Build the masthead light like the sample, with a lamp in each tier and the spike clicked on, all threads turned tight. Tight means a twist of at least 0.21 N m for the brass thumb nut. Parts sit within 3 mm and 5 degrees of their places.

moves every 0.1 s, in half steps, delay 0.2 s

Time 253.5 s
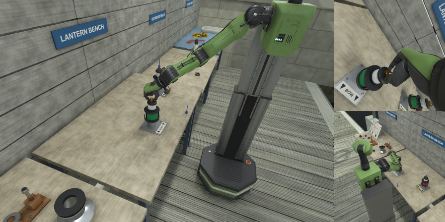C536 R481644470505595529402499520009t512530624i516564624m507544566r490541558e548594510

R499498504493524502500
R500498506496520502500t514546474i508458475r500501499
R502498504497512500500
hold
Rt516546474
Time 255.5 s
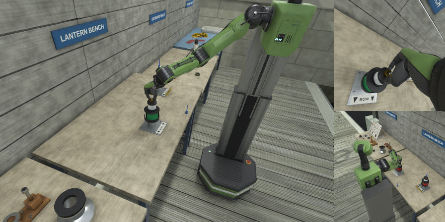C536 R481644470508599509427499568010t511529624i517563624m507545563r490543556e547591503

R501498501499508501500
R501498501497514503500
R501498501495522506500
R503498503493528507500
R503498503493530507500
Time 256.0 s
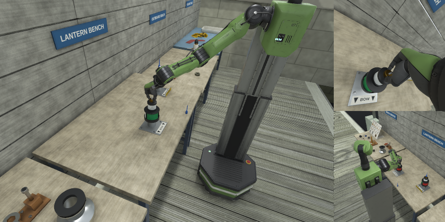C536 R481644470507599508430499571010t512529624i517563624m507545563r490543556e547591503

R503498503493530510500
R503498503492530512500
R503498503493530513500
R504498501495524512500
R504498501495518509500
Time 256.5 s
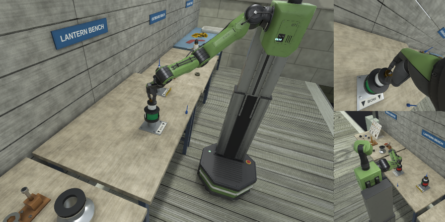C536 R481644470500600500450499586010t511529623i517563624m507545563r490543556e547590501

R504498501497512506500
hold
hold
Rt518538482i505466484
R503498503501502499500t507514497i501488497
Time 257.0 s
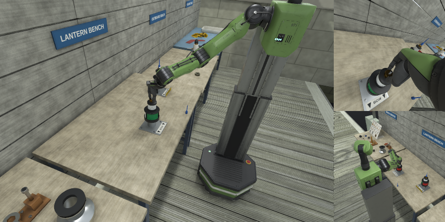C536 R481644470492600497461499592009t509530623i517564624m507545563r490543556e547591501

Rt500499500i500501500
R503500500500500497500t500498500i500502500
R501500499503494494500t501498500i500503500
R500498500503488491500t501497500i500504500
R499498499505480488500t504491500i499509500m500499505r500498504
R497500497507470487500t504493500i498509500m500498507r500497506
R497500497508466488500t504496501i498504501m500498507r500497507
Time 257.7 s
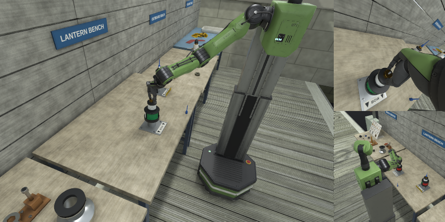C536 R481643471496600499458499591014t509526624i517567625m507545563r490543556e547590500

R499500499508466488500t503500501i499499501m500500506r500499505
R499500499508466491500r500500504
R499500499508466491500m500501503
R500500497508466491500
R498500496510466493500
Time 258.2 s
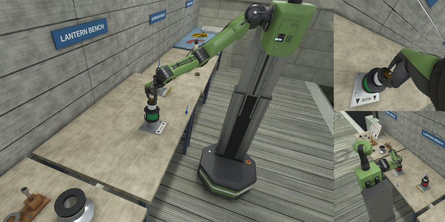C536 R481643470507600507432499573024t514520625i515574626m507543573r490540565e547591503

R500500497508466494500
R500500497510466495500
R501500496510466495500
R503500497510466495500
R501500496510466495500
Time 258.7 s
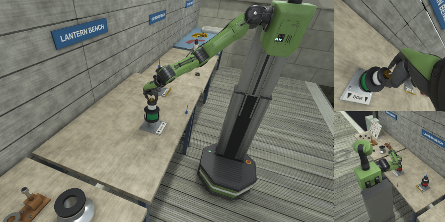C536 R481643470509598518412499547023t514520625i515573626m507544574r490540566e547592507

R501502496511468497500
R501500499508472497500
R501500499507480498500
R501500499503490500500
hold
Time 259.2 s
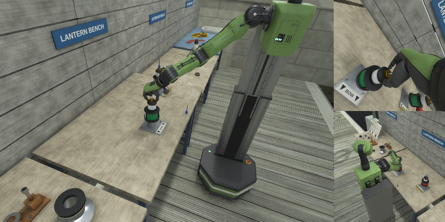C536 R481644470505595530402500519023t514520625i515573626m507544574r490540566e548594511

hold
hold
Rt501506500i500493500
hold
Rt501506500i500493500
Rt500505500i500493500
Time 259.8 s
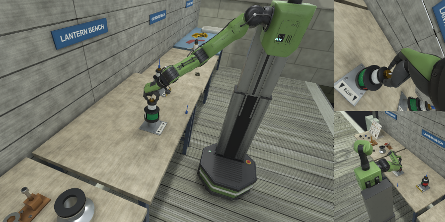C536 R481644470504595532401499514019t515523625i515570626m507544574r490540566e548594512

Rt500505500i500493500
R500500500t500500499i501491499
Rt501511497i502486496
Rt503530489i506469486m500500497r500500498
Rt506546477i510456473r500500497
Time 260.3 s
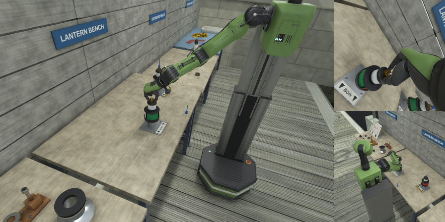C536 R481643470504595532401499514013t515526625i515565627m507544574r490540566e548594512

Rt507550472i511454469m500500497r500500497
Rm500500497r500500497
Rm500500497r500500497
Rt506546474i511452469m500500497r500500497
Ri511451469m500500497r500501497
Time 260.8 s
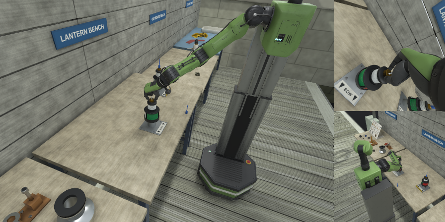C536 R481643470504595532401499514009t515530624i515564625m507544570r490540562e548594512

hold
Rm500500497r500501497
hold
R497500500499504499500m500500497r500501498
R497500500497510500500
R496500502494516500500
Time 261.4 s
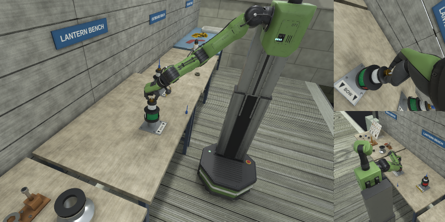C536 R481643470504595532401499514009t515530624i515565625m507544565r490542557e548594512

R496500502493522502500
R497500503490526502500
R497498503490528502500
R497498503492530500500
R499498504493530502500
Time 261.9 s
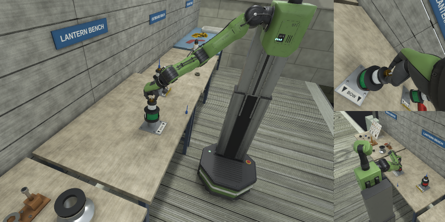C536 R481643470507596526404499529009t512530624i516564625m507544563r490542556e548593510

R499498504493528502500t513546474i510452471m499501500r500501500
R499498504494524503500
R502498504496516502500
Rt516546474
hold
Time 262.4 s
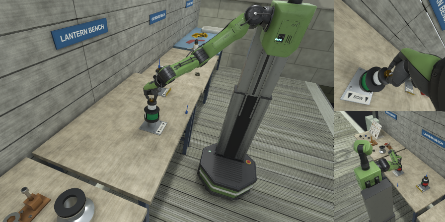C536 R481644470509598517414499551009t508530623i517564625m506545563r490543556e547592506

Rt517547473i509453471
hold
R500498503499506499500
R499498504499512499500t518547473
R500498506497518500500
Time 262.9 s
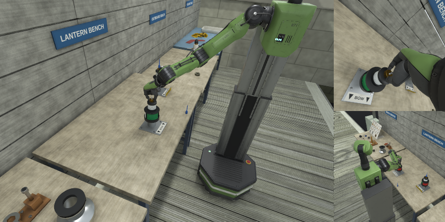C536 R481643470508598516415499553009t509530623i517564625m506545563r490543556e547592506

R500498506494524503500
R500498506493528504500
R502498504493530504500t519547472i509454472
R503498506494528503500t521547472
R503498506494524503500
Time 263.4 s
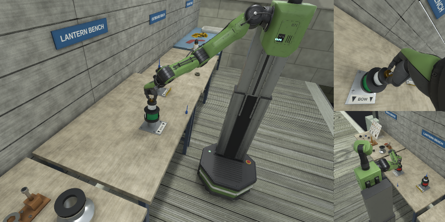C536 R481644470508599511423499563009t508530623i517563625m506545563r490543556e547592504

R503498506497518503500t523547471i509454472
hold
hold
Rt496532480i509454471
R520494494499502499500t491501503i508464475
